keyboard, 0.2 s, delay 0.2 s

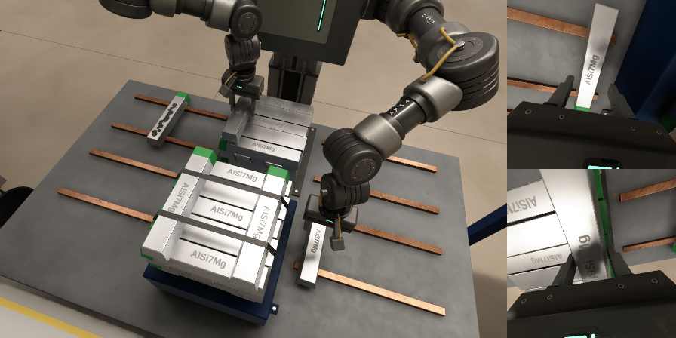R -19 623 640, 0 100 0, -95 0 30, 54. L 185 686 278, -1 100 0, -95 0 31, 62. Base. Camera 788, 2 83 56, 100 -2 0

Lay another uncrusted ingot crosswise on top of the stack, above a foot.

R> f6 x10 L> f29
